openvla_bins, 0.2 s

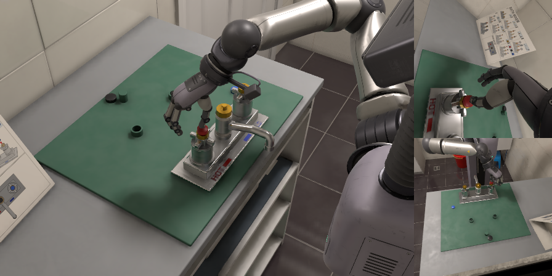R -33 -24 969, -2 70 71, -96 18 -20, 34, tips 12 16 104, 20 62 105, 5 63 106, -8 34 55. Camera 815, 1 -70 -71

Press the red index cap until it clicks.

128 125 125 128 128 128 107 128 128 128 128 128 128 128 128 128 128 128 128
